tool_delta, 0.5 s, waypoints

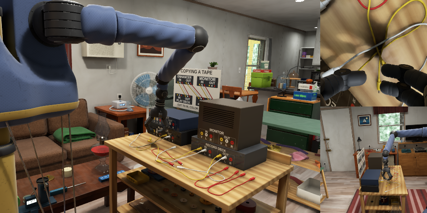R -18 451 1551, -13 99 6, -99 -12 -9, 22, tips 0 -23 159, 15 21 160, -15 21 160. Base. Camera 1319, 1 18 98, 100 -3 0

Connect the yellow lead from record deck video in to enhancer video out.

R495531523520509432501t500500500i500500500m500501500 B500500500
